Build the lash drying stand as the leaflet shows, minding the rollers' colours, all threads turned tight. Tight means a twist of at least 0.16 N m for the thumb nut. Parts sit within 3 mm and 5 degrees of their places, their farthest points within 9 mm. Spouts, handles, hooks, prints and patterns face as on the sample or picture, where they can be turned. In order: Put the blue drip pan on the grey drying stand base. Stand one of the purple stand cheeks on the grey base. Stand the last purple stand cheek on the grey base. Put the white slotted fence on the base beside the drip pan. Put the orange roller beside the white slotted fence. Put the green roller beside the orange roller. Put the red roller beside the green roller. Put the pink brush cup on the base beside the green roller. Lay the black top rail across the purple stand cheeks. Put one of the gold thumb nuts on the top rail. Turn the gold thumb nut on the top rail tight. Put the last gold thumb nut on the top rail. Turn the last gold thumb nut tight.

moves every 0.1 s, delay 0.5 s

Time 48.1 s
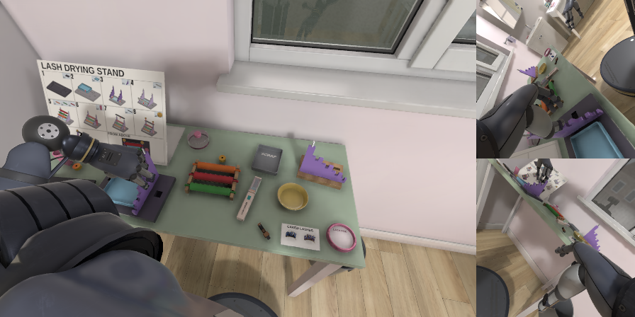C551 R531653238490594532472466590096t515487623i524606624m506606625r490540566l479540559e594585147 L433623331509597524402505519021t515471624i527436625m506435625r490459562l478460555e389601256 E533551

L549500521500485499500r500500501e518512538
L549500521500485499500e525514539
L550500521500484499500l501501501e531515540
L550501520500484500500e538516538
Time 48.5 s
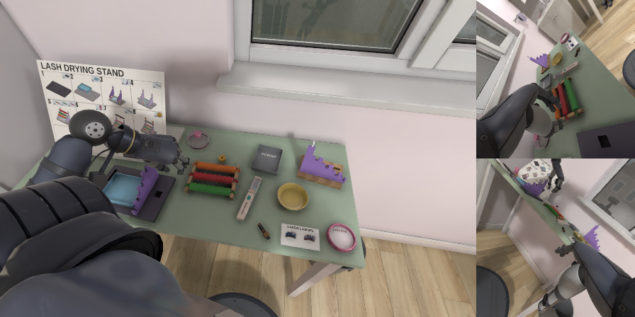C551 R531653238490594532472466590096t515487623i524606624m506606625r490540566l479540559e594585146 L454622340504597524400505496020t515471625i524436625m506435625r490460565l478460558e391605267 E533551

L549501520500485500500e546517535
L549500521500485499500e552517531
L550500520500485499500
L551500516500485499500
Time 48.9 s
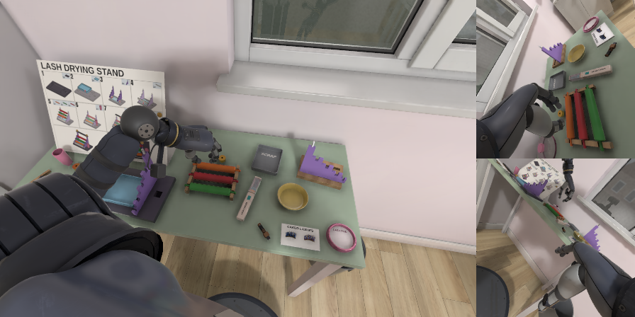C551 R531653238490594532472466590096t515487623i524606624m506606625r490540566l479540559e594585146 L475622349499597524404505474020t515471625i524436625m506435625r490460566l478460559e398610283 E533551

L552500512500484500500
L552499505500484500500
L552499499501485500500
L552499492501486500500
